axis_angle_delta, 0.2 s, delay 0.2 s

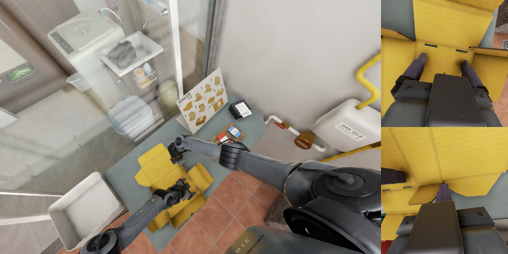R 439 -124 915, -9 0 -100, 100 -1 -9, 0. L 286 -79 899, 0 -43 -91, -100 -1 0, 90. Base. Camera 210 -38 1895, 36 -27 -89, -61 -79 0

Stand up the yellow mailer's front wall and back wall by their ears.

right position: -1.1 0.0 1.9; rotation: 0.08 -1.00 -0.03 1.5
left position: -0.1 0.1 -0.8; rotation: 0.74 0.64 -0.23 0.2
